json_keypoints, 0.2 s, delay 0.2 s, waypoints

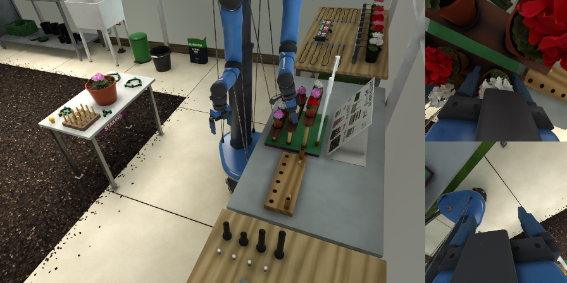R 266 -451 165, 0 0 -100, 0 -100 0, 94. L 451 -111 166, 22 21 -95, 70 -71 0, 68. Base. Camera 1221 -1117 1097, -63 40 -66, 59 80 -8
{"right": {"points": [265.7, -450.7, 285.1, 265.7, -393.7, 165.1, 265.7, -507.7, 165.1]}, "left": {"points": [425.0, -135.8, 280.0, 481.7, -141.9, 165.7, 419.9, -79.6, 165.4]}, "base": [0.0, 0.0, 0.000]}

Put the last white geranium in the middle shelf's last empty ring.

{"right": {"points": [265.9, -450.5, 285.1, 265.9, -393.5, 165.1, 265.9, -507.5, 165.1]}, "left": {"points": [425.2, -135.8, 291.1, 481.8, -142.0, 176.7, 420.2, -79.6, 176.4]}, "base": [0.0, 0.5, 0.000]}
